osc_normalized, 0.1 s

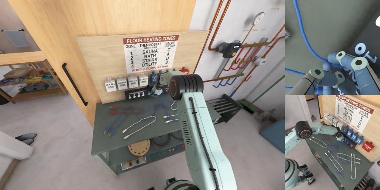R 688 -129 59, 37 1 -93, 93 0 37, 17, tips 0 28 103, 9 -6 142, -8 -6 142. Base. Camera 51 186 685, 72 -21 -66, -28 -96 0

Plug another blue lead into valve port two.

[0.013, -0.008, 0.004, 0.000, 0.000, 0.000, 0.95, 0.000, 0.000, 0.000, 0.000, 0.000, 0.000, -0.008, 0.006, 0.006, 0.000, 0.000, 0.000]
